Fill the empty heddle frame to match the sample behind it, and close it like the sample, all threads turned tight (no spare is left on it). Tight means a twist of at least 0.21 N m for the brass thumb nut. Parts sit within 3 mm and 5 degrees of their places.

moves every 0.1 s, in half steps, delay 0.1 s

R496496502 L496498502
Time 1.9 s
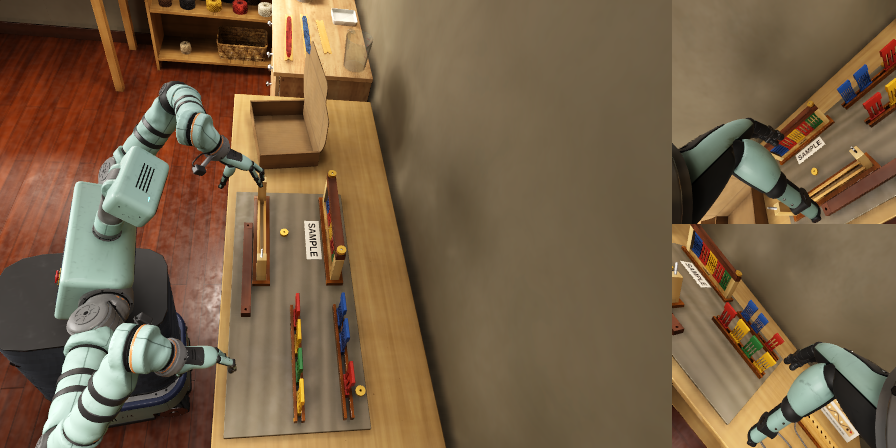C551 R469731332500600500597500523081t513490603i518589604m503590605e410742296 L472720449500600500403500478081t513510603i518411604m503410605e420704508

hold
Li501500500
Lm501500500
L499496502i502500500m502500500
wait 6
Ri501500500
Rm501500500
Ri502500500m502500500
hold
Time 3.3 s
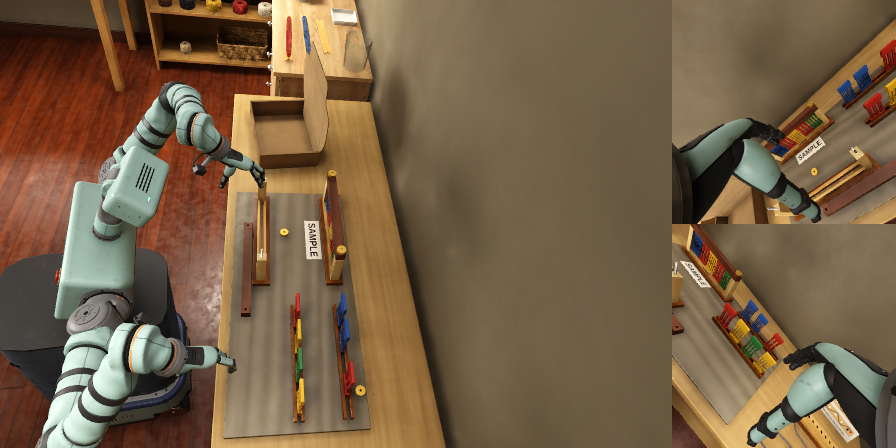C551 R469731332500600500597500523081t513490603i519589604m504590605e410742296 L472720449500600500403500478081t513510603i520411604m505410605e420704508

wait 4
R496494502 L496494502
R496486502e500490500 L493486502e491486498
R494476501e496478499 L492478501e484472498
R492468501500500497500e491468498 L492470501500500497500e484464498
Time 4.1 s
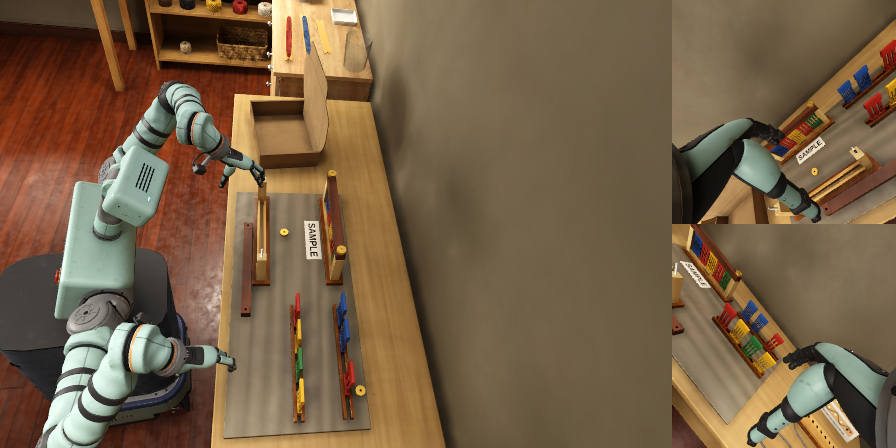C551 R469730332500600500597500523081t513490603i520589604m505590605e410742296 L472719449500600500403500478081t513510603i520411604m505410605e419702508

R492464501e491462498 L492464501e485460496
R496458502e494454498 L496458502e485454493
R498452503e496448499 L499452502e485450491
R498446503e497446500 L499448502e485450491
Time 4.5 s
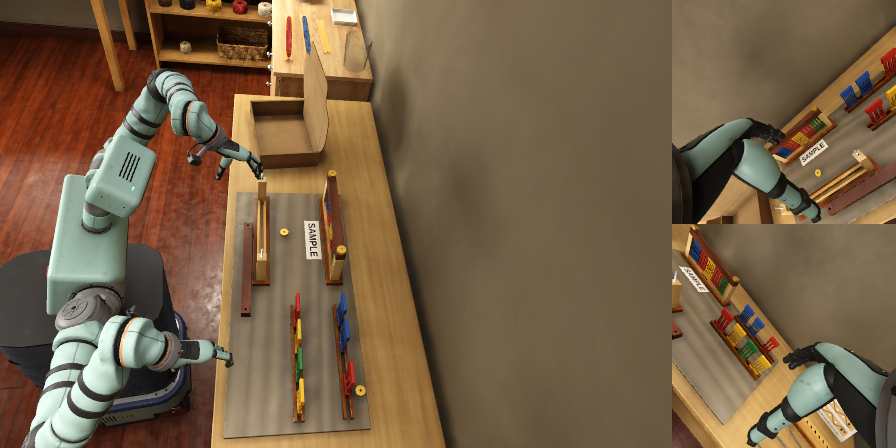C551 R468722332501600500597499523081t513490603i520589604m505590605e408733295 L470711449501600500403501478081t513510603i520411604m505410605e414692507

R496446502e499448502 L496448502e485452491
R496452502e494452501 L496454502e488456493
R498458503e491454498 L498460503e491458495
R499458502e488452499 L498460503e491458495
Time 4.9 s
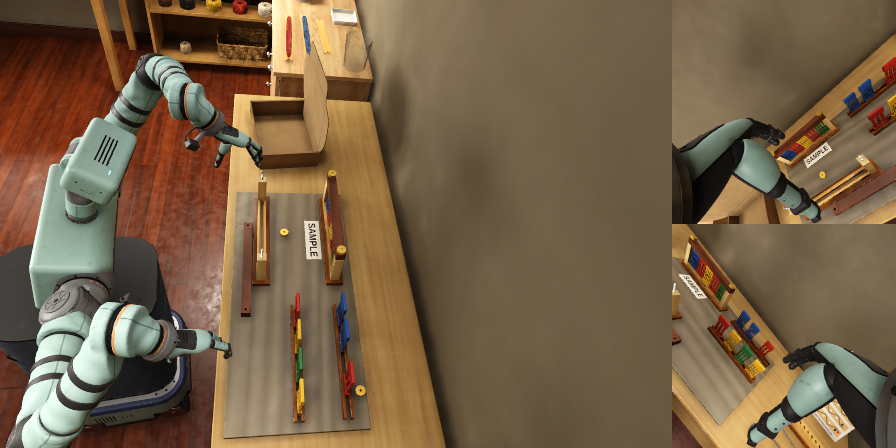C551 R468711332501600500597499523081t513490603i520589604m505590605e407722295 L470700449501600500403501478081t513510603i520411604m505410605e410681504

R498458503e490452500 L499458502e491458493
R498460503e491456498 L499460502e492460494
R499456502e491454498 L498458503e492460494
R497458500e490454500 L498460503e492460494
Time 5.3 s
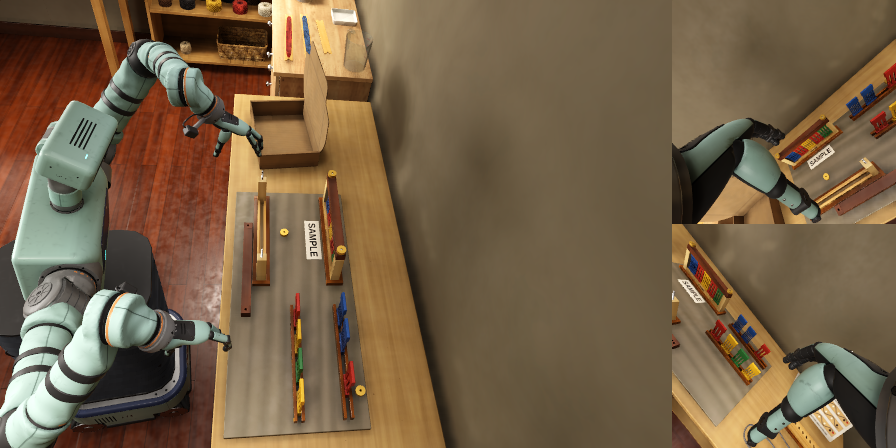C551 R468702332501600500597499523081t513490603i520589604m505590605e404711295 L470691449501600500403501478081t513510603i520411604m505410605e407671503

R498458503e493454499 L498458503e493460492
R498458503e493454499 L498458503e493460492
R498458503e490454500 L499460502e493460492
R498456503e493454499 L499460502e495462494
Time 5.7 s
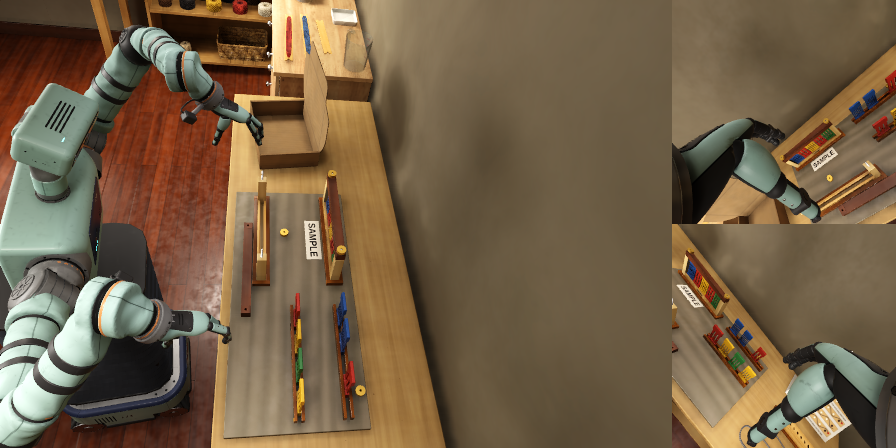C551 R468693332501600500597499522081t513490603i520589604m505590605e402700295 L470682449501600500403501478081t513510603i520411604m505410605e405662502

R499454502e494452501 L498456503e493460492
R499456502e492454501 L498458503e495462494
R498460503e493456499 L497460500e495464494
R498462503e493456499 L499462502e496462495
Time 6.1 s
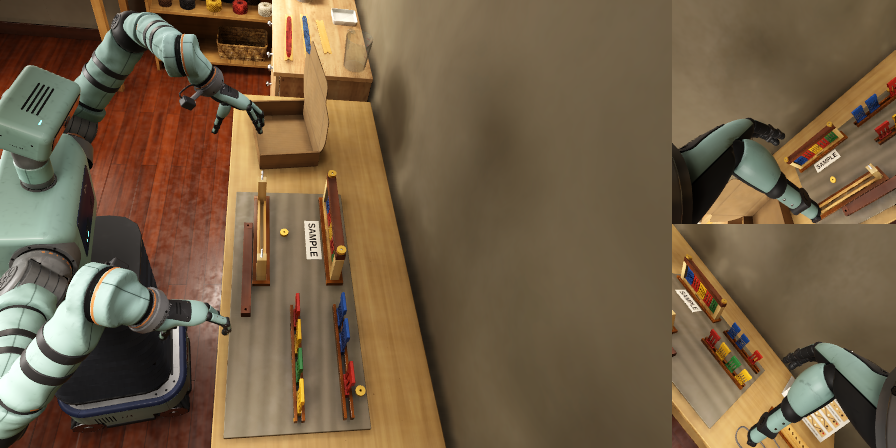C551 R468685332501600500597499522081t513490603i520589604m505590605e401690295 L470674449501600500403501478081t513510603i520411604m505410605e403653500

R498456503e493452502 L499458504e495460494
R499456502500500500500e493452502 L498458503e495462494
R497458500e494456501 L496460502e498464493
R498458503e494456501 L499460502e498464493
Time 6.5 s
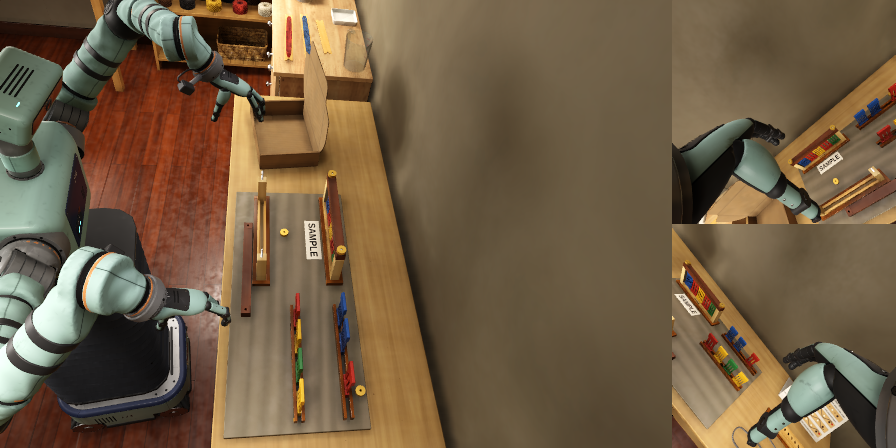C551 R468676332501600500597499523081t513490603i520589604m505590605e399679295 L471664449501600500403501478081t513510603i520411604m505410605e402644499

R498460503e494456501 L499460502500500500500e498464493
R498462503e494458501 L498462503e498464496
R498462503500500500500e494458501 L498464503e498464496
R499460502e494458501 L498464503e498464496
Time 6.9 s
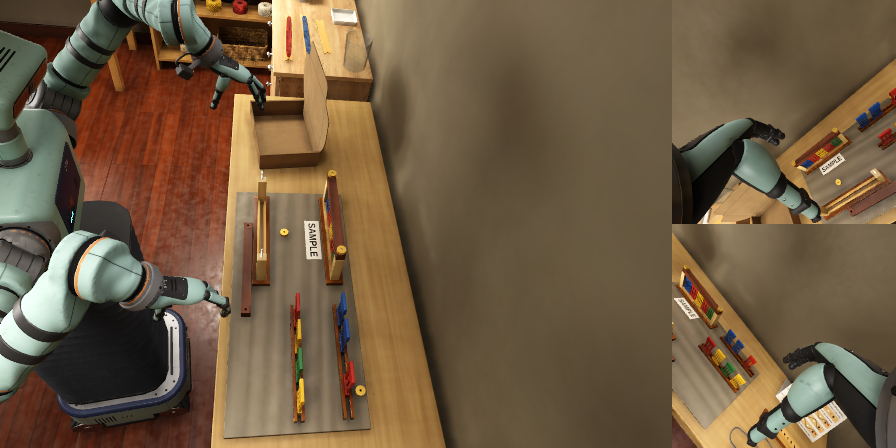C551 R469667332500600500597499523081t513490603i520589604m505590605e398670296 L471656449500600500403500478081t513510603i520411604m505410605e401636498

R499460502e496458502 L498462503e499464494
R498460503e497458500 L499460502e501464496
R498462503e496458499 L499460502e501464496
R498464503500500500500e496458499 L498464503e501464498
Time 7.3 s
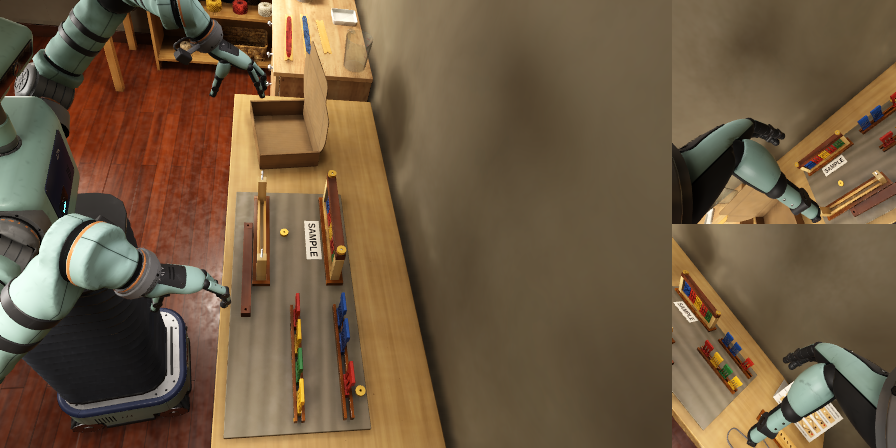C551 R469659332500600500597500522081t513490603i520589604m505590605e397660296 L471648449500600500403500478081t513510603i520411604m505410605e401628497

R498470503e494462498 L498472503e502466501
R498478503e495472496 L498480503499500502500e502474501
R496486502e498486499 L498488503e503486500
R497492500 L498494503
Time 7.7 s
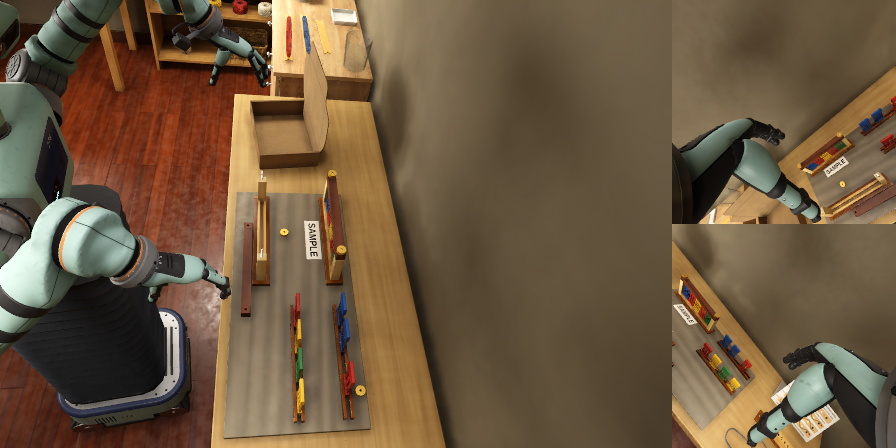C551 R469653332500600500597500522081t513490603i520589604m505590605e396652295 L471642449500600500403500478081t513510603i520411604m505410605e401620498

hold
hold
hold
hold
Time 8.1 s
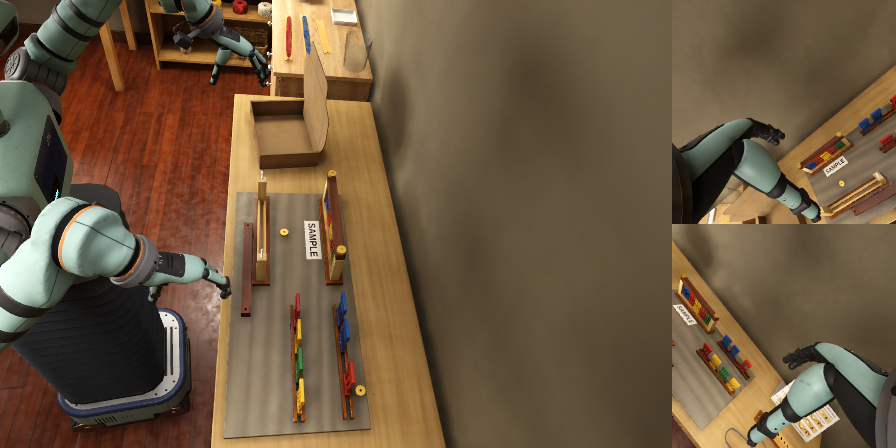C551 R469653332500600500597500522081t513490603i520589604m505590605e396652295 L472642449499600500403499478081t513510603i520411604m505410605e401620498

B501501499
B508505497
B519512492
B530519486
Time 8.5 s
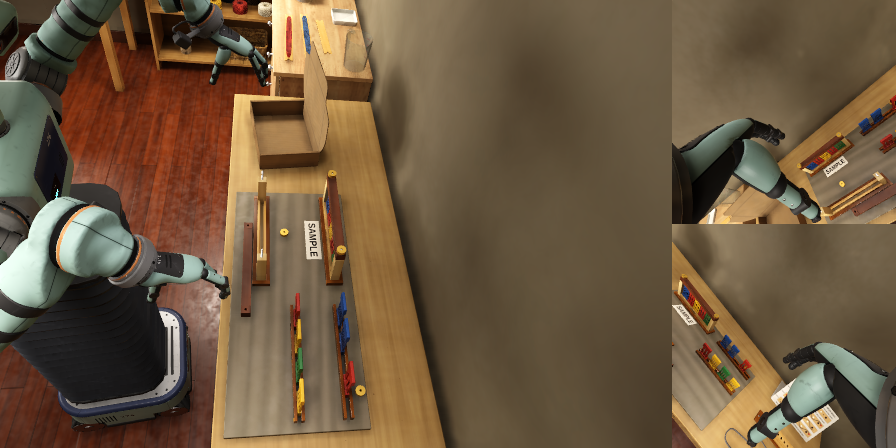C551 R469653332500600501598499522081t513490603i520589604m505590605e397652297 L472641449500600500402500478081t513510603i520411604m505410605e402620499

B540524481
B547528479
L514502511 B550530478
B548529478
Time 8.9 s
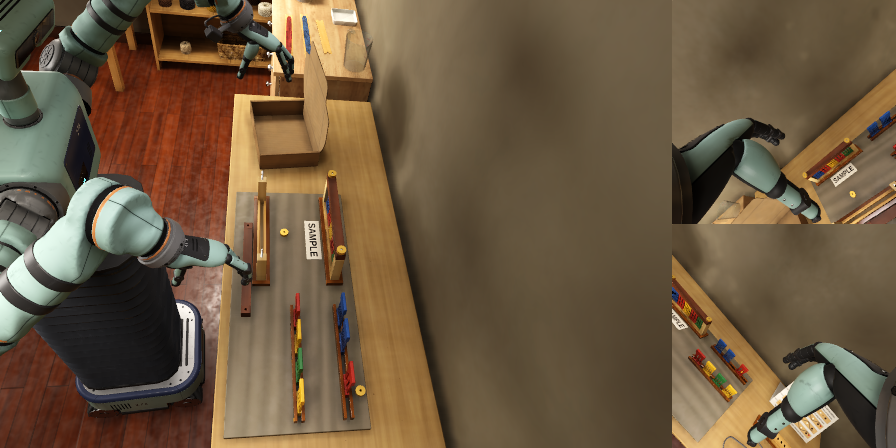C551 R479652341500600500599499517081t513490603i520589604m505590605e405651309 L488642458500600500401500483081t513510603i520411604m505410605e421621510

B543526480
B535522484
B525515489
B512508494
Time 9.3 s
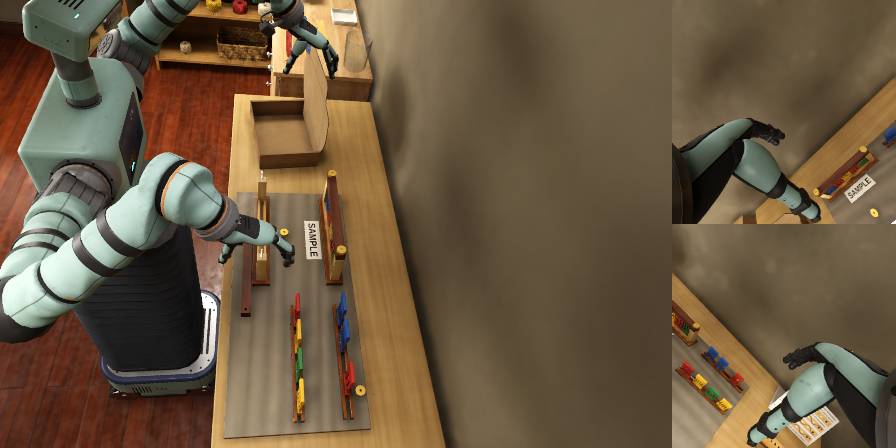C551 R492653350500600500599500511081t513490603i520589604m505590605e413652321 L509642466499600500401499489081t513510603i520411604m505410605e442620521

hold
hold
hold
hold
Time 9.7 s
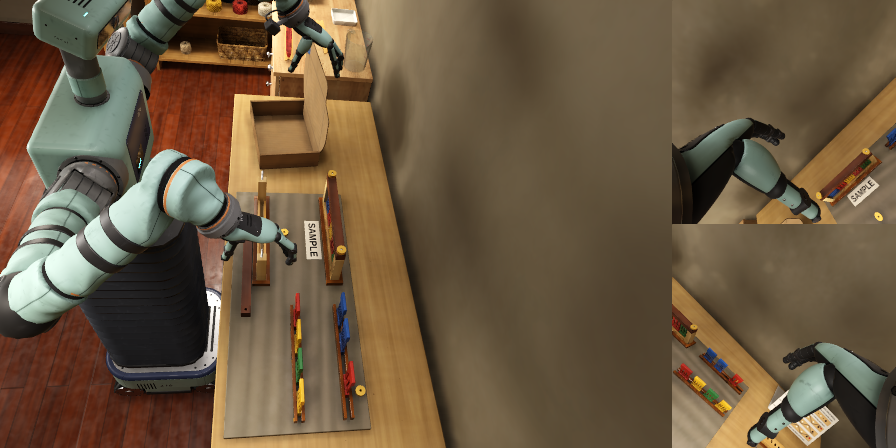C551 R492652350500600500600500510081t513490603i520589604m505590605e414652323 L509641466500600500400500491081t513510603i520411604m505410605e446620523

hold
hold
hold
hold
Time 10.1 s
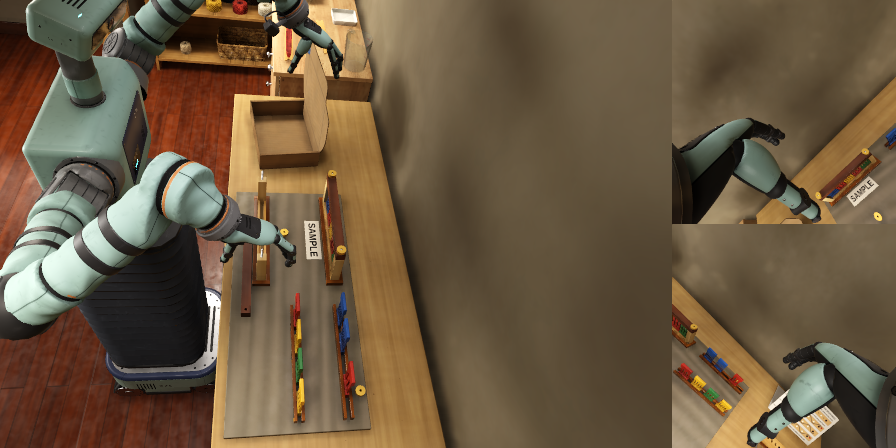C551 R493653350500600500600500510081t513490603i520589604m505590605e415651323 L510642466499600500400499490081t513510603i520411604m505410605e446620523

hold
hold
L497500500
L506514502503504502500
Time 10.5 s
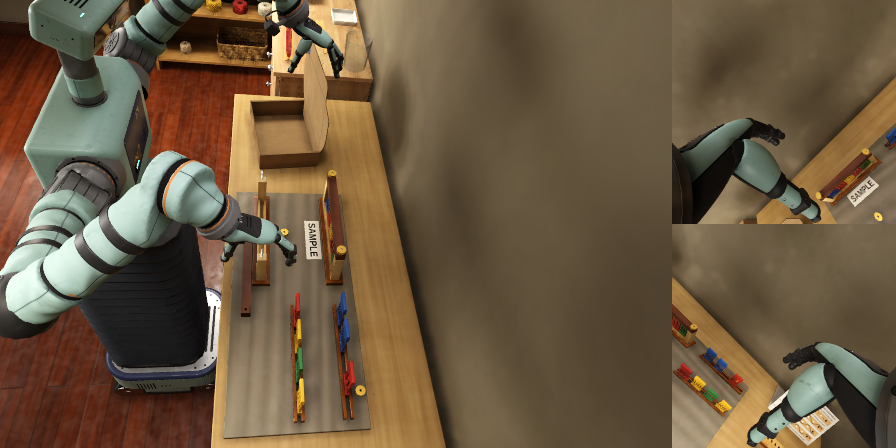C551 R492653350500600500600500510081t513490603i520589604m505590605e415652323 L510642466500600500400500491081t513510603i520411604m505410605e446620523

L512534501506508505500
L515556497511514506500e533536500
L516578492514520508500e547554501
L515598487515524509500e554570502
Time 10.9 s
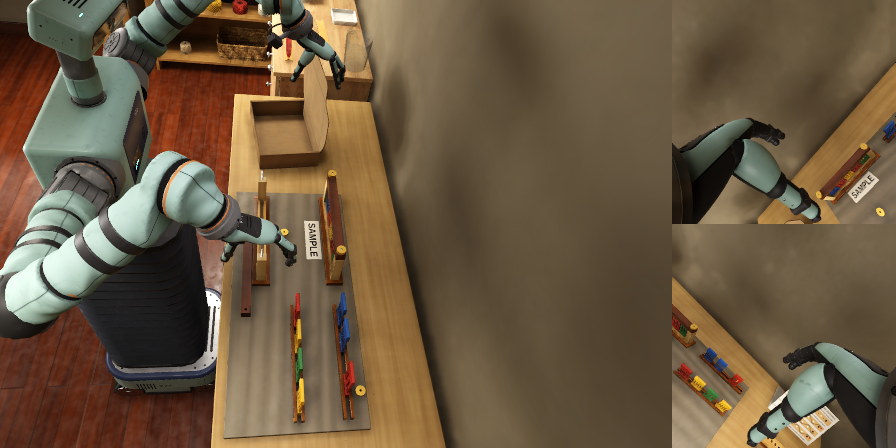C551 R492653350500600500600500510081t513490603i520589604m505590605e415652323 L512650465497600505400497497081t513510603i520411604m505410605e450625523

R496496502 L512612484515530509500e556582503
L506624482513536510500e556598506
L500632480510538510500e555620507
L495634481505538509500e548636507
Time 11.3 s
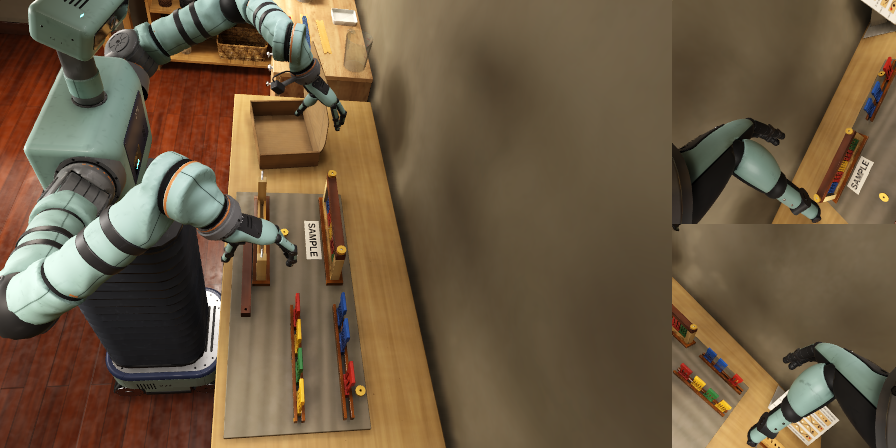C551 R493653350500600500600500510081t513490603i520589604m505590605e415652323 L516675462491598518403488519081t513510603i520411604m505410605e463643524

L489632481499538507500e534646511
L481624482495536504500e519654512
L477614487489532501500e501664511
L475606496486524499500e483670509
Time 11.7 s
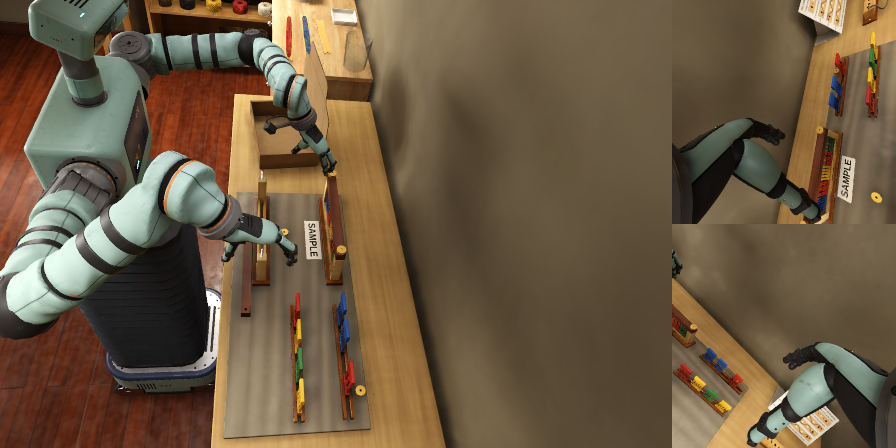C551 R493653350500600500600500510081t513490603i520589604m505590605e415652323 L514704457492597521413483546081t513510603i520411604m505410605e470674526

L475594506482516497500e464666505
L479584517481508495500e446654504
L484576531484500495500e435638503
L484570543486492495500e426624498
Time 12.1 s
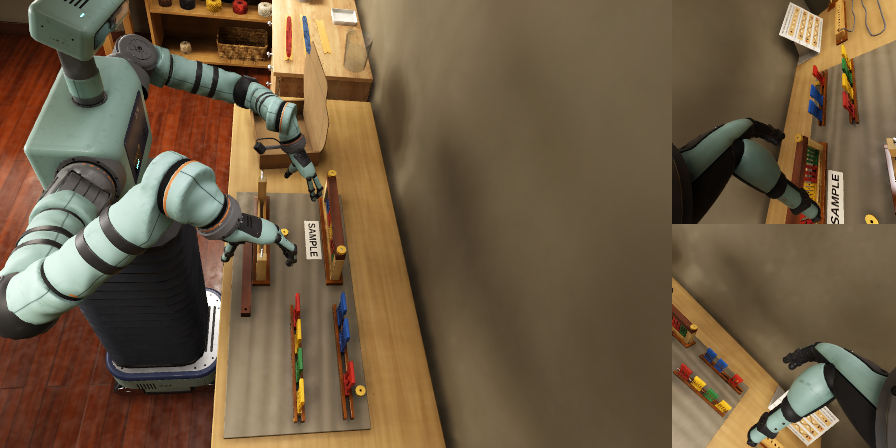C551 R493653350500600500600500510081t513490603i520589604m505590605e415652323 L510724457497599511420491559081t513510603i520411604m505410605e463711528

L484564553490488497500e420610496
L483558558494484498500e419592493
L483554558497482498500e423572491
L483546555498484499500e433556491
